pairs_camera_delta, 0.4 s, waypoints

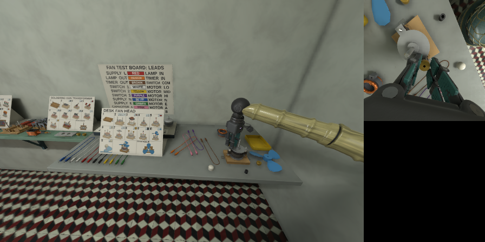R 292 132 715, -1 89 46, -81 26 -52, 23. Base. Camera 557, 0 -89 -46

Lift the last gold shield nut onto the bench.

position x=+0 y=-8 z=-4 rotation rx=-0.1 ry=+0.4 rz=-0.3 grip=-4 | base forward=+0 left=+0 turn_left=+0.0
